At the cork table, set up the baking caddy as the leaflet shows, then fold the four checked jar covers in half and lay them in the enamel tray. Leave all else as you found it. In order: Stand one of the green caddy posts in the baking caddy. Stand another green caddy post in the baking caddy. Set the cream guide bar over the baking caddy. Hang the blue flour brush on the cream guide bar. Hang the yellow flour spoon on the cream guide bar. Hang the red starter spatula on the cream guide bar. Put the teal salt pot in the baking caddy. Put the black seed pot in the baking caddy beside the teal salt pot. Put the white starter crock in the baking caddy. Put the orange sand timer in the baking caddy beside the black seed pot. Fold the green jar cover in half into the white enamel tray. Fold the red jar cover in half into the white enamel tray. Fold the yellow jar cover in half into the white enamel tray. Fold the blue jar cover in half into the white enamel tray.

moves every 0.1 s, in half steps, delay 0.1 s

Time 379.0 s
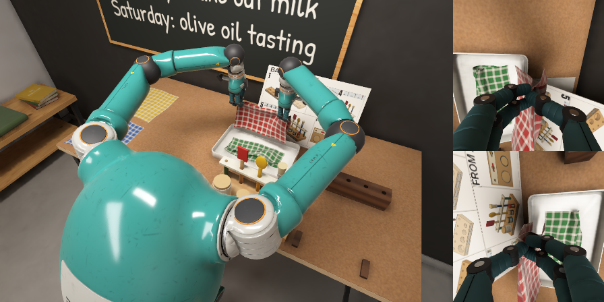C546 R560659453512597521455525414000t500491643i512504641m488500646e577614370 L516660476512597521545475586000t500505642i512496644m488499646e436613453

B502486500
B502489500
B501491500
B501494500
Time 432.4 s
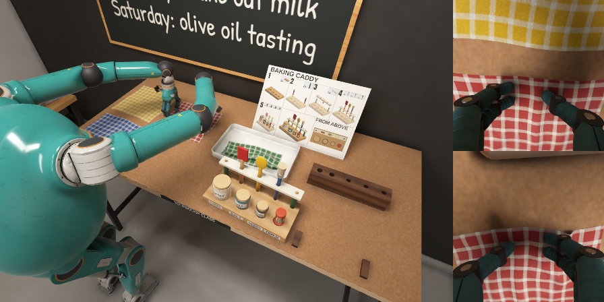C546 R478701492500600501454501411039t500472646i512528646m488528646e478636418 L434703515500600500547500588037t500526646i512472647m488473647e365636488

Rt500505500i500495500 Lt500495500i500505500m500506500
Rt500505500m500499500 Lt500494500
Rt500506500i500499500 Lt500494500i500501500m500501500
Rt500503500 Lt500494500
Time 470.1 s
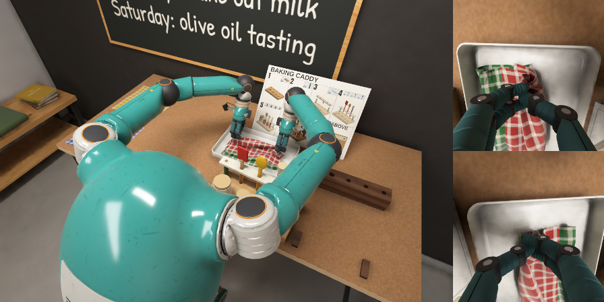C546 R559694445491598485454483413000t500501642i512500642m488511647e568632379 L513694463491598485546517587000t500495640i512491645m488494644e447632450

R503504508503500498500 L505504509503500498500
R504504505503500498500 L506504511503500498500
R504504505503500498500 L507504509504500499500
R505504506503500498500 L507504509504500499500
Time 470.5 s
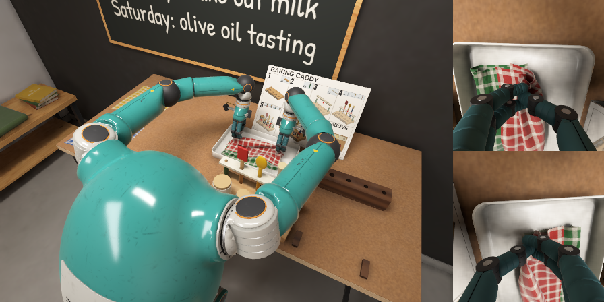C546 R559695446493599487454485413000t500501642i512500642m488511647e568633379 L515695466493599487546515587000t500495640i512491645m488494644e448632449

R503504508504500499500 L505504509503500498500
R502502506504500499500 L503504508503500498500
R502502503 L504504505
hold
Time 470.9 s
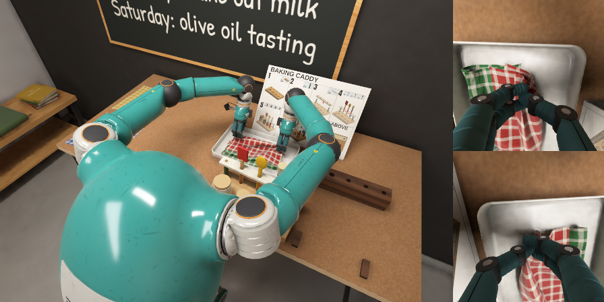C546 R560695447494599490454488412000t500501642i512500642m488511647e568633379 L516696468494599489546512588000t500495640i512491645m488494644e449633449

L501500502
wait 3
Rt500516489i500491495m500479490 Lt500486491i500515493m500513494
Rt500503497i500502500m500490495 Lt500501498i500506497m500503498
Rt500486502i500514503m500502499 Lt500518504i500495501m500492502
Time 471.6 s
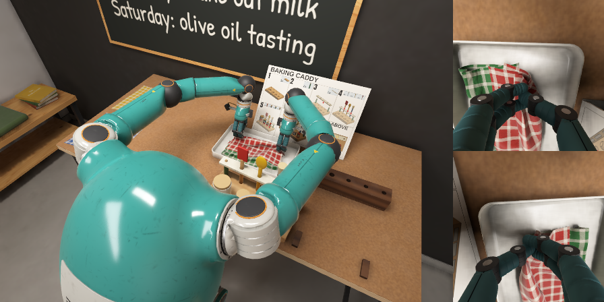C546 R560696447494599490454488412000t500501642i512500642m488511647e568633379 L516696468494599490546512588000t500495640i512491645m488494644e449632449

Rt500481504i500517504m500507500 Lt500521505i500491502m500488503
Rt500479505m500509501 Lt500525506i500489502
Rt500488503m500507501 Lt500513503i500493502
Rt500496501
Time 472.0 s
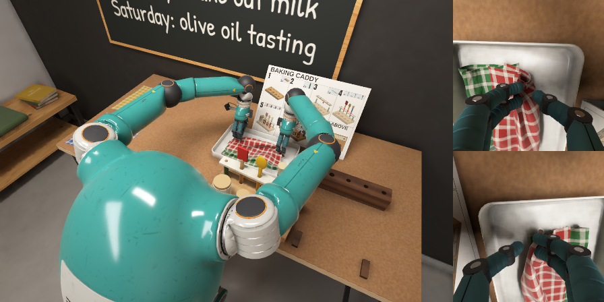C546 R560696447494599490454488412020t500480646i512516646m488517647e568633379 L516696468494599489546512588019t500519645i512482646m488483647e449632449

Rm500501500
Rt500501500
hold
Lt500499500
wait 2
R500500500502500499500 L500500500502500499500
R500500503505500496500 L501500502505500496500
R501500504511500494500 L501500504511500494500
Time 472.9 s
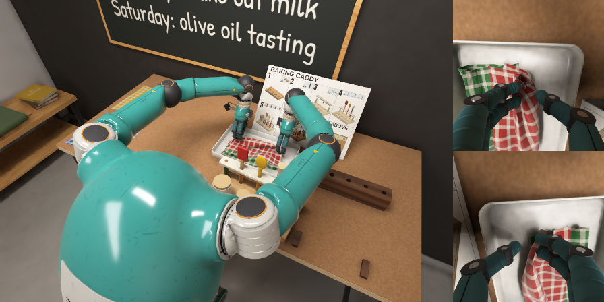C546 R560696448494599491453489412020t500481646i512517647m488518647e568633379 L516696468495599490547511588020t500519646i512481647m488482647e448632449

R504500505514500492500 L503500508517500489500
R504500505517500489500 L503500510521500488500
R502500506521500488500 L504502512523500487500
R503500508523500487500 L506500511522500486500
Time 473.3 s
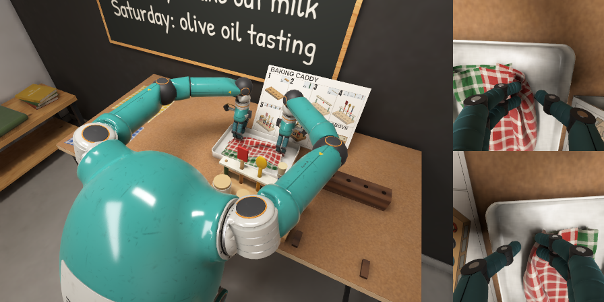C546 R561696449502600502453502412020t500481646i512517647m488518647e573632374 L517696470502600504547496588020t500519646i512481647m488482647e442631452

R503500508521500488500e522490476 L506500511522500486500
R503500508521500488500 L506500511520500487500
R505500509521500488500 L506500511519500488500
R503502508520500490500 L506498511517500492500
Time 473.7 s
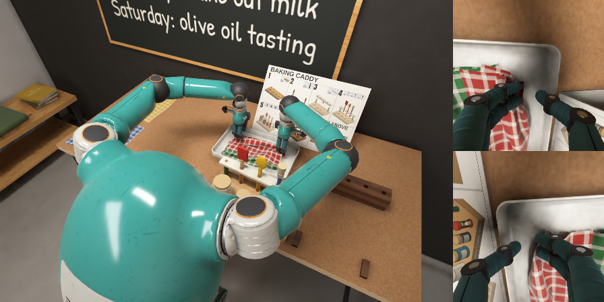C546 R562696451511598519454522414020t500481646i512517647m488518647e578631369 L518696473512597520545477586020t500519646i512481647m488482647e437631454

R503500508517500489500 L505498509514500492500
R502500506512500493500 L504500505511500494500
L500502503506500498500
R502500499502500499500 L501500502502500499500
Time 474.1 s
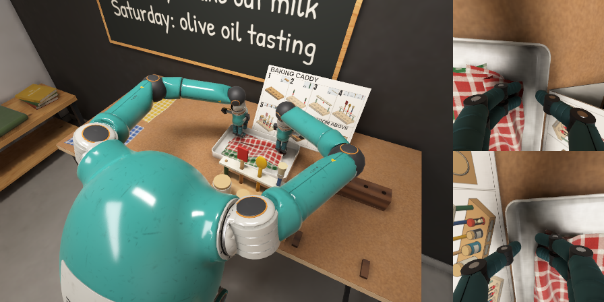C546 R563696453517594529456534417020t500481646i512517647m488518647e579631367 L519696475517594529544466583020t500519646i512481647m488482647e435630454

hold
hold
hold
R501498502t500498500i500503500m500502500 L500498500t500502500i500499500m500498500
R501496502498500501500 L501496502
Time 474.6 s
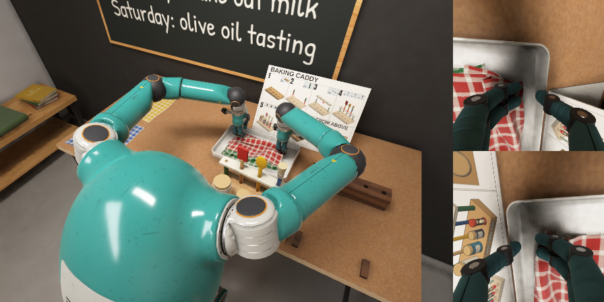C546 R563696453518594530456534417020t500481646i512517647m488518647e580631367 L520696475517594529544466583020t500519646i512481647m488482647e435630454

R501488504497500502500i500502500 L502488503498500501500t500502500
R502482506497500502500 L504482505497500502500
R502478506495500504500 L503478508495500504500
R501476504492500503500t500496500i500504500m500504500 L502474506491500505500t500503500i500497500m500497500
